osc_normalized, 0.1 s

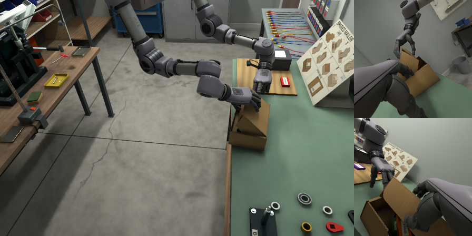R 589 -101 973, 17 34 -93, 71 61 35, 51, tips 15 22 124, 24 90 125, 5 87 125, -15 89 122, -36 84 110. L 568 63 902, 13 -41 -90, -28 86 -43, 96, tips 15 12 123, 26 -103 125, 5 -106 125, -11 -40 66, -27 -38 59. Base. Camera 895 -897 1660, -48 56 -67, 79 61 -5

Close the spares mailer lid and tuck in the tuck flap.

[-0.010, -0.013, -0.038, 0.005, -0.012, 0.000, 0.25, 0.000, 0.000, 0.000, 0.000, 0.000, 0.000, 0.000, -0.007, 0.000, 0.000, 0.000, 0.000, 0.000, 0.000, 0.000, 0.000, 0.000, 0.000, 0.000, 0.000, 0.000, -0.79, 0.000, 0.000, 0.000, 0.000, 0.000, 0.000, 0.000, 0.000, 0.000, 0.000, 0.000, 0.000, 0.000, 0.000, 0.000, 0.000, 0.000, 0.000]
